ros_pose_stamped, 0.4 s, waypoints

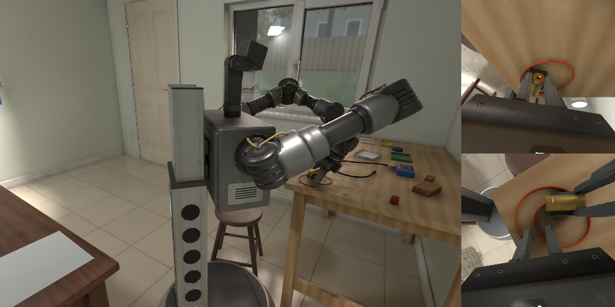R 451 3 26, -19 34 -92, 88 47 -1, 28. L 505 78 39, -37 -12 -92, 30 -95 0, 25. Base. Camera -201 -798 459, 28 90 -32, 96 -29 3
right_pose: {position: {x: 0.4514, y: 0.0034, z: 0.0258}, orientation: {x: -0.506, y: -0.839, z: -0.101, w: 0.172}}
right_gripper: {position: 0.0282}
left_pose: {position: {x: 0.5054, y: 0.0779, z: 0.0391}, orientation: {x: 0.969, y: 0.147, z: -0.198, w: 0.030}}
left_gripper: {position: 0.0245}
base: {forward: 0.0000, left: 0.0000, turn_left: 0.000}

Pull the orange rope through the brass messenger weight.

right_pose: {position: {x: 0.4516, y: 0.0031, z: 0.0152}, orientation: {x: -0.504, y: -0.840, z: -0.102, w: 0.172}}
left_pose: {position: {x: 0.5054, y: 0.0778, z: 0.0390}, orientation: {x: 0.969, y: 0.148, z: -0.198, w: 0.030}}
left_gripper: {position: 0.0004}
base: {forward: -0.0003, left: 0.0000, turn_left: 0.000}
